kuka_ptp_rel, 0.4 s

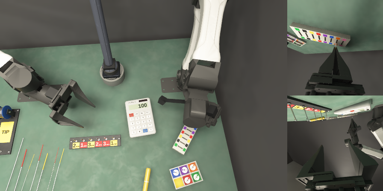R joints 51 -61 173 -11 78 -6, 206 -72 112, 45 88 -18, -89 44 -6, 75. L joints 13 -34 145 54 117 65, 230 302 49, 31 39 -87, -81 58 -3, 2. Camera 393 120 701, -38 1 -92, 6 100 -2

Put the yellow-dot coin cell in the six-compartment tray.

L: PTP_REL {A1 -4.59, A2 3.54, A3 -5.64, A4 -7.48, A5 -8.56, A6 -4.88}
L: GRIP(0.0)
